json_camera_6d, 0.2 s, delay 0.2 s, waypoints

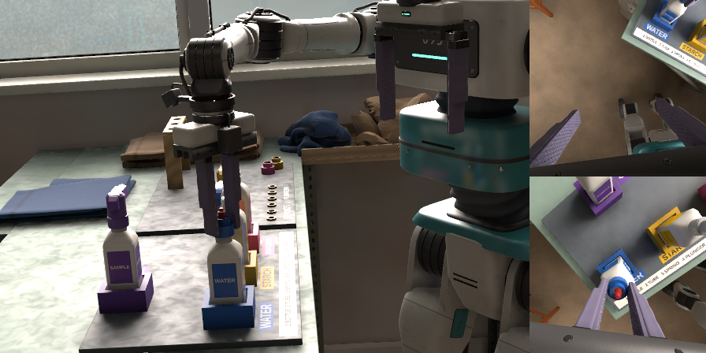R -66 74 1362, 6 96 27, 73 -23 65, 33. L 226 -85 1266, 6 96 27, -57 -19 80, 128. Base. Camera 610, -6 -96 -27
{"right": {"position": [-0.066, 0.074, 1.362], "rotation": [-0.684, -0.154, 0.713, 0.727, -0.230, 0.647], "gripper": 0.033}, "left": {"position": [0.226, -0.085, 1.266], "rotation": [-0.822, 0.204, -0.532, -0.566, -0.191, 0.802], "gripper": 0.128}, "base": [0.000, 0.000, 0.000]}

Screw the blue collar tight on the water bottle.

{"right": {"position": [-0.066, 0.074, 1.362], "rotation": [0.141, -0.278, 0.950, 0.988, -0.019, -0.153], "gripper": 0.028}, "left": {"position": [0.226, -0.086, 1.266], "rotation": [-0.822, 0.204, -0.532, -0.566, -0.191, 0.802], "gripper": 0.128}, "base": [0.000, 0.000, 0.000]}
